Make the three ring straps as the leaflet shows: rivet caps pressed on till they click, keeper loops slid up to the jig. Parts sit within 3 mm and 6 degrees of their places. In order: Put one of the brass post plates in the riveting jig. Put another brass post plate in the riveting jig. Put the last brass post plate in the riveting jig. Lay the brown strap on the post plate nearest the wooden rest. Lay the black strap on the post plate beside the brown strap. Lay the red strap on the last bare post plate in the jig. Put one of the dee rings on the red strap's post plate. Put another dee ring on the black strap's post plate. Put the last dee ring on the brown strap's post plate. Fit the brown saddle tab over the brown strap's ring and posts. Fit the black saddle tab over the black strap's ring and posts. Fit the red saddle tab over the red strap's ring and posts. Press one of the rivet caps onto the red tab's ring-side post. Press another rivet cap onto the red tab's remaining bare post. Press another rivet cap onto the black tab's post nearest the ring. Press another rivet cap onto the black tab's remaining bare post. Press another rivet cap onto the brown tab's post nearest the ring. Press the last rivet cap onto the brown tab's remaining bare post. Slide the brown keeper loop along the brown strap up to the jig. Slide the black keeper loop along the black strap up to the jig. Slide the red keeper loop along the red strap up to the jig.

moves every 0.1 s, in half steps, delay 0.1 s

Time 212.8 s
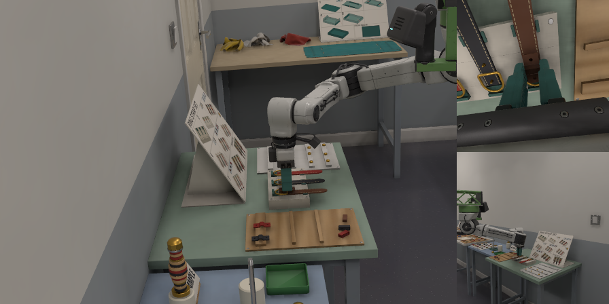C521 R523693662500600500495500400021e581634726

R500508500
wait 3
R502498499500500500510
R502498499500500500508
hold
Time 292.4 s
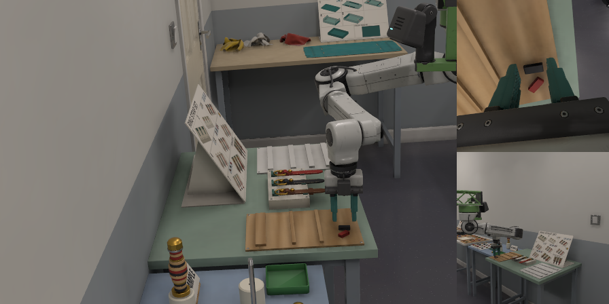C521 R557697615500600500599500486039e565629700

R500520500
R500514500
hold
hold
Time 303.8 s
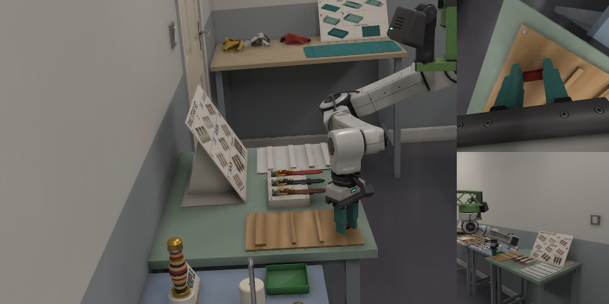C521 R556697605500600500420500440030e567646689

R501468583500480500500e515474581
R502480600500472500500e528478596
R502488608500468500500e539482600
R503492609502468499500e546484597
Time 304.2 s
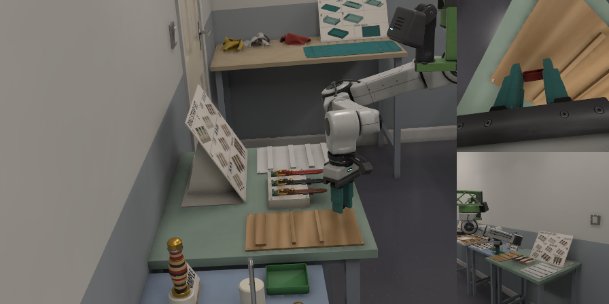C521 R556691622500600499430499429030e570641704

R503496609502468499500e552482595
R503498606502468499500e558480594
R502500608500468500500e565478589
R502500608500468500500
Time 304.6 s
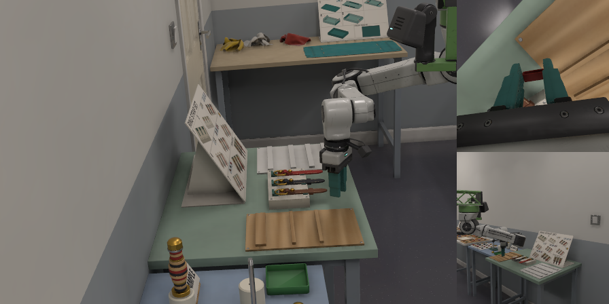C521 R557690645500600500449500414030e582638725

R502500608500468500500
R502500608502468499500
R502500608502468499500
R502502608501468502500e581470560
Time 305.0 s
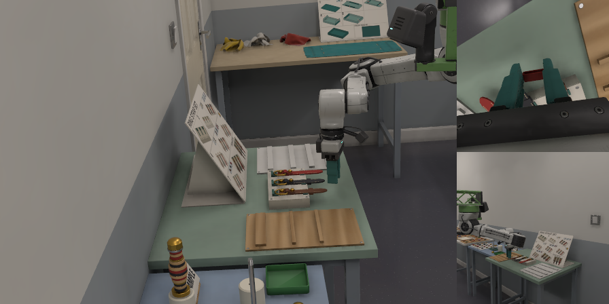C521 R558690667500600500470500405030e598634741

R502504608501468502500
R503510599500470500500
R503518585500478500500
R502524563502488499500
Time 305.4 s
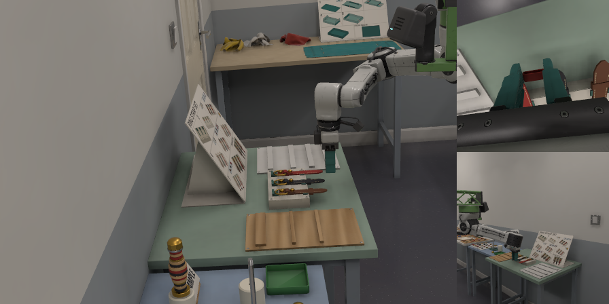C521 R559692689500600499492499400030e615629752

R499524536502494499500
R501518514
R501508504
hold
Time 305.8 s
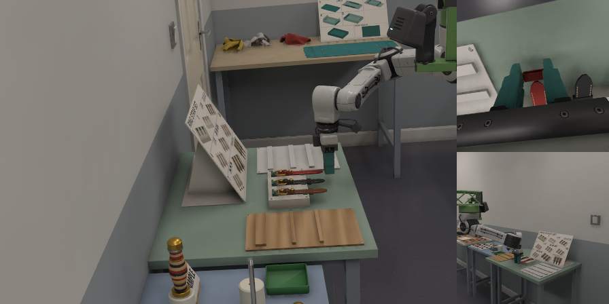C521 R559696696501600500496500400030e621630754

hold
R494500499
R489500498
R484500499
R483498500
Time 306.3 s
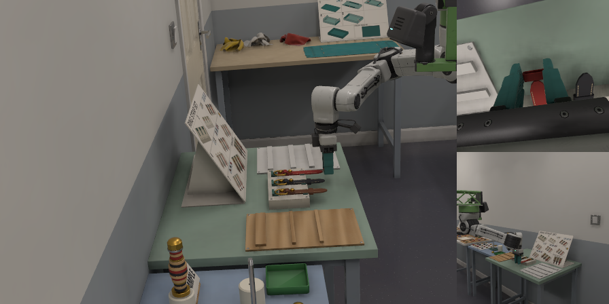C521 R558697696500600500496500400030e621630754

R476498500e481492494
R470500500
R468500501
R468500501
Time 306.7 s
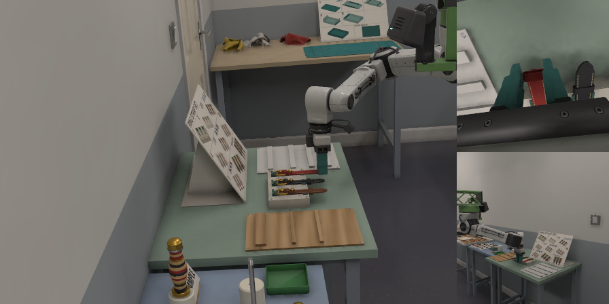C521 R553696696501600500495500400030e617629753

R468498501
R470498500
R477498502
R484500502
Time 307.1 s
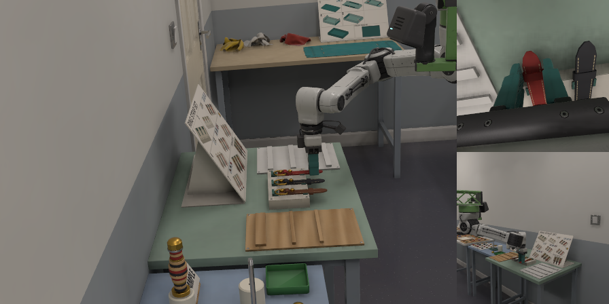C521 R546696696501600500495500400030e612629751

hold
hold
hold
R500500500500500500510
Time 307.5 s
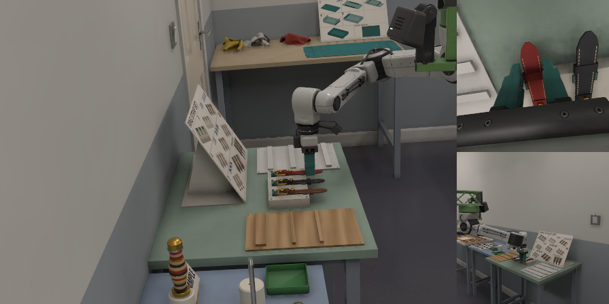C521 R544696696500600500496500400030e611629750

R500500500500500500509
hold
hold
hold
hold
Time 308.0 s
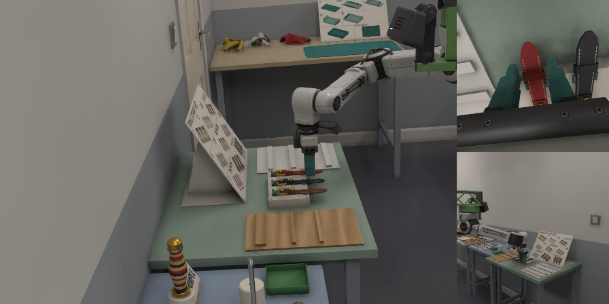C521 R544697696500600500496500400039e611629750

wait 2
R500484497500500500540
R501464494500500500540
R504438485501500502540e494462505
R506418471500500500540e483450500
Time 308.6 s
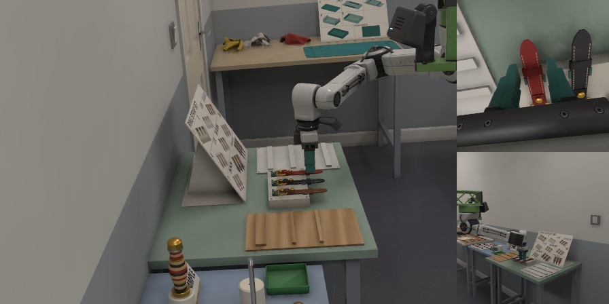C521 R544692696500600500495500400043e611627750

R509408454500500500540e474446494
R510410443500500500537
R512422439
R510438443
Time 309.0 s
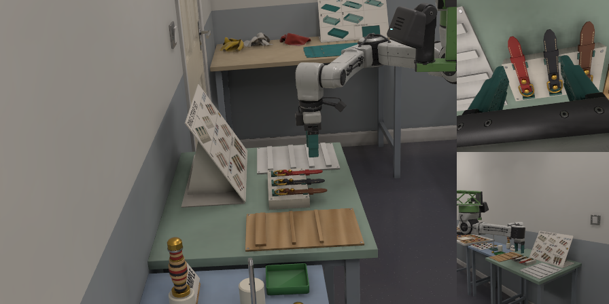C521 R546673686499600501495500400079e606617749

R508458457
R506474474
R505488486
R501496494
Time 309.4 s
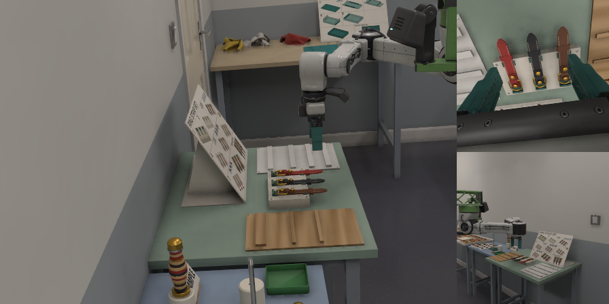C521 R548665678500600501495500400094e600612746

hold
hold
hold
hold
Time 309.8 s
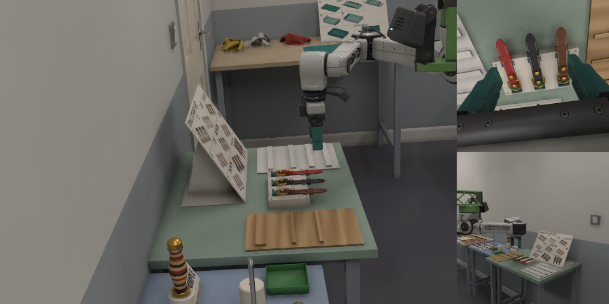C521 R548665677500600500495500400094e599611746

hold
hold
hold
hold
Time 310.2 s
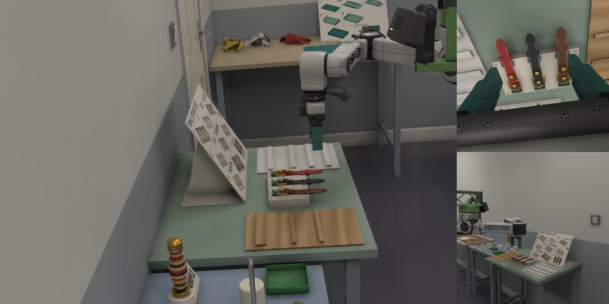C521 R548665677500600500495500400094e599611746

hold
hold
hold
hold
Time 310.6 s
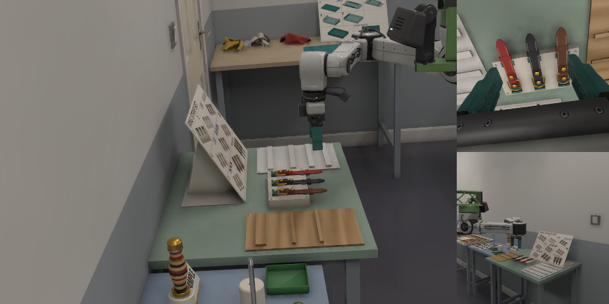C521 R548665677500600500495500400094e599611746

done
